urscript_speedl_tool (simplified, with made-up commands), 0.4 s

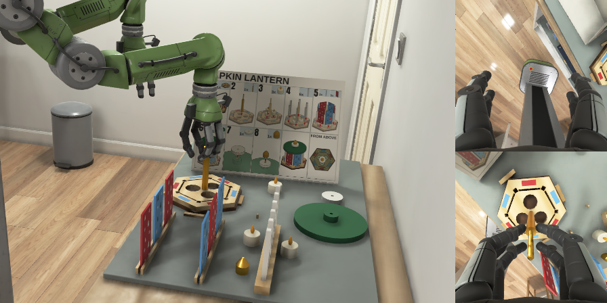R -31 515 1263, 0 100 0, 74 0 -67, 15, tips 18 -15 146, 18 16 146, -18 16 146, -18 -16 146. L -249 436 1547, 0 100 0, 65 0 -76, 126, tips 18 74 147, 18 -74 147, -18 -74 147, -18 74 147. Base. Camera 657, 3 37 93, 100 -7 0

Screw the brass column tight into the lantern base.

right: speedl(in_tool([0.001, -0.007, 0.000, 0.00, 0.00, 0.41]), a=5)
right: rq_move(249)
right: set_thumb([0.000, 0.013, -0.007])
right: set_index([0.000, -0.019, -0.008])
right: set_middle([0.000, -0.017, -0.006])
right: set_ring([0.000, 0.019, -0.008])
left: speedl(in_tool([-0.001, -0.001, 0.000, 0.00, 0.00, 0.00]), a=5)
left: rq_move(0)
left: set_thumb([0.000, 0.000, 0.000])
left: set_index([0.000, 0.000, 0.000])
left: set_middle([0.000, 0.000, 0.000])
left: set_ring([0.000, 0.000, 0.000])
set_base([0.000, 0.000, 0.000])
